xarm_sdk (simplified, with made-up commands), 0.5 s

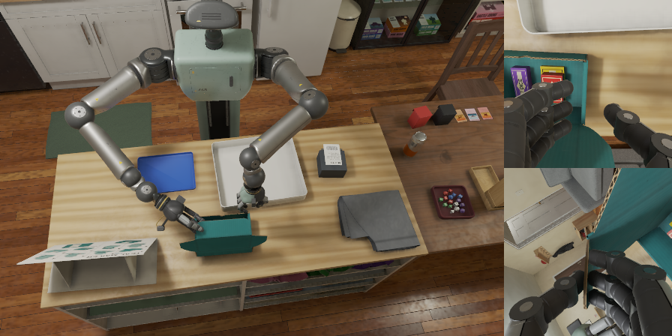R 677 -79 241, 52 80 -31, -51 0 -86, 0, tips 0 -9 145, 23 8 146, 0 6 146, -23 5 145. L 581 121 208, 1 1 -100, 0 100 1, 31, tips 0 25 145, 23 -23 146, 0 -24 147, -23 -24 147. Base. Camera 1190 21 1584, -49 7 -87, 7 100 4
right.set_servo_cartesian([677.1, -79.3, 240.6, -109.7, 23.9, -41.3])
right.set_gripper_position(0)
right.move_thumb(0.0, -8.6, 144.8)
right.move_index(23.0, 8.2, 146.3)
right.move_middle(0.0, 6.4, 145.7)
right.move_ring(-23.0, 5.0, 144.7)
left.set_servo_cartesian([581.2, 121.1, 208.4, 179.5, 0.6, -180.0])
left.set_gripper_position(211)
left.move_thumb(0.0, 25.4, 144.9)
left.move_index(23.0, -23.5, 146.2)
left.move_middle(0.0, -23.6, 146.8)
left.move_ring(-23.0, -23.5, 146.7)
base.move(0.0, 0.0, 0.0)

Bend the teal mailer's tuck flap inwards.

right.set_servo_cartesian([673.6, -79.7, 222.5, -95.8, 8.1, -37.7])
right.move_thumb(0.0, 12.1, 133.2)
right.move_index(23.0, -5.6, 140.6)
right.move_middle(0.0, -5.1, 140.2)
right.move_ring(-23.0, -0.6, 142.0)
left.set_servo_cartesian([581.8, 121.1, 208.6, 179.5, 0.6, -180.0])
left.move_thumb(0.0, 25.6, 145.0)
left.move_index(23.0, -22.8, 146.1)
left.move_middle(0.0, -23.4, 147.0)
left.move_ring(-23.0, -23.8, 146.8)
base.move(0.0, 0.1, 0.0)
